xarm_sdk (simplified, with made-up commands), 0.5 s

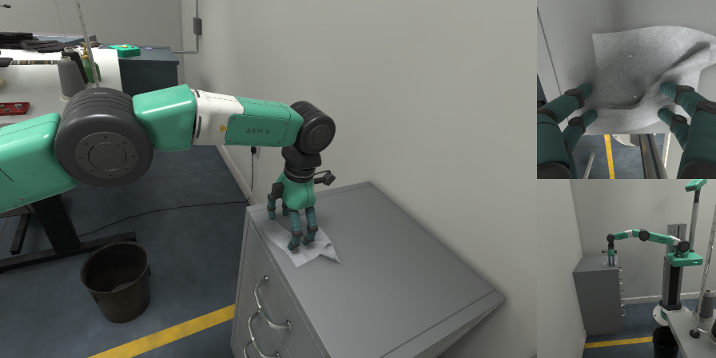R 52 -686 796, 0 -5 -100, -100 1 0, 79, tips 18 -47 147, 18 47 147, -18 48 147, -18 -46 147. Camera -299 -402 1239, 70 -42 -58, -42 -90 13
arm.set_servo_cartesian([51.9, -685.7, 796.0, 179.9, -2.7, -90.4])
arm.set_gripper_position(531)
arm.move_thumb(18.4, -47.3, 147.0)
arm.move_index(18.4, 47.5, 146.8)
arm.move_middle(-18.4, 48.1, 146.7)
arm.move_ring(-18.4, -46.3, 146.5)

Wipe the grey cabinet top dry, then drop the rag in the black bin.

arm.set_servo_cartesian([15.1, -735.6, 794.5, 180.2, -14.4, -93.3])
arm.set_gripper_position(530)
arm.move_thumb(18.4, -47.8, 147.2)
arm.move_index(18.4, 47.3, 146.9)
arm.move_middle(-18.4, 45.5, 147.2)
arm.move_ring(-18.4, -50.7, 146.6)
